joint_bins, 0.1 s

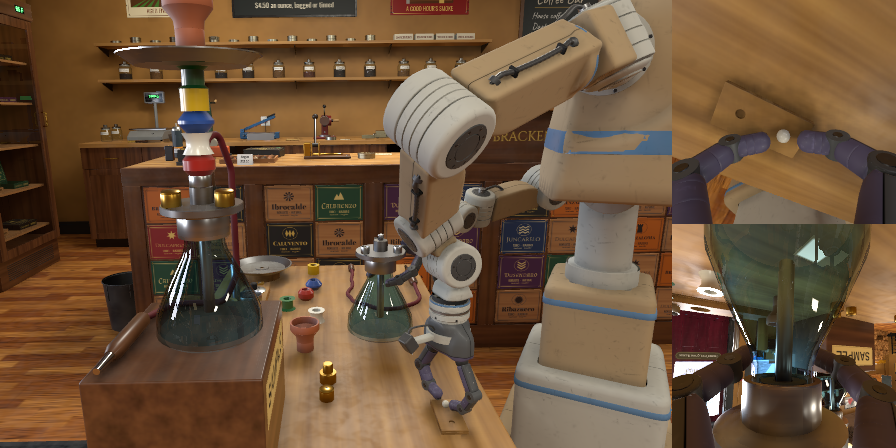R joints 21 0 -55 76 -14 -22 -72, 402 141 120, 45 77 -46, -86 50 0, 48, tips 0 -33 146, 0 32 146. L joints 63 60 -122 115 -40 -33 -77, 193 361 10, 0 0 -100, 87 -50 0, 21, tips 0 19 130, 0 -19 131. Torso joints 506. Base. Camera -4 1048 462, 48 -85 -22, -87 -49 -1

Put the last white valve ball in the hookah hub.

128 128 128 128 128 128 128 68 128 128 128 128 128 128 128 128 128 128 128 128 128 43 128 128 128 128 128 128 128 128 128 128
